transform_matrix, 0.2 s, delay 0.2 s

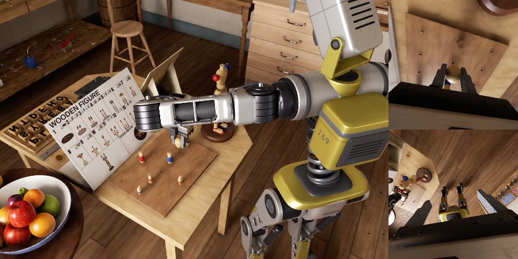R 392 -94 546, 0 0 -100, 0 -100 0, 110. L 332 391 68, 0 0 -100, -74 -68 0, 32. Base. Camera -551 577 983, 70 -20 -68, -27 -96 0
right matrix: 1.000 -0.001 0.000 0.392 -0.001 -1.000 0.000 -0.094 0.000 0.000 -1.000 0.546; gripper: 0.110
left matrix: 0.678 -0.735 0.003 0.332 -0.735 -0.678 -0.002 0.391 0.003 -0.001 -1.000 0.068; gripper: 0.032
base: 0.000 0.000 0.000

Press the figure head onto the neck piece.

left matrix: 0.678 -0.735 -0.001 0.350 -0.735 -0.678 -0.003 0.368 0.001 0.003 -1.000 0.161; gripper: 0.000
